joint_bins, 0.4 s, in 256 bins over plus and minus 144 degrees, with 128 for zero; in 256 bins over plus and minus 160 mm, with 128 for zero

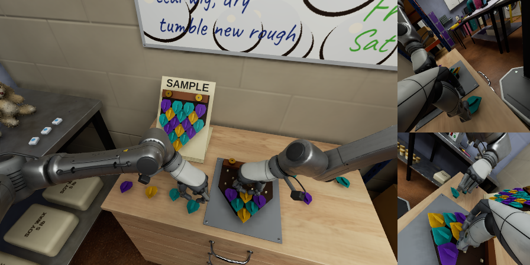R joints 89 57 -131 115 -27 -1 100, 479 -118 48, 2 -1 -100, 20 98 0, 0, tips 18 41 122, 19 59 123, 7 49 67, -11 47 60. L joints 44 48 -61 126 80 -59 -25, 436 51 47, -6 -4 -100, 20 98 -5, 5, tips 17 -35 122, 19 -66 123, 6 -47 80, -11 -43 71. Torso joints 733. Base. Camera 138 7 636, 72 7 -69, 9 -100 0

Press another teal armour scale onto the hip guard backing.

130 126 127 126 129 131 128 0 128 128 127 128 128 128 128 128 128 128 128 128 128 128 128 127 129 128 126 11 128 128 128 128 128 128 128 128 128 128 128 128 128 128 128 128
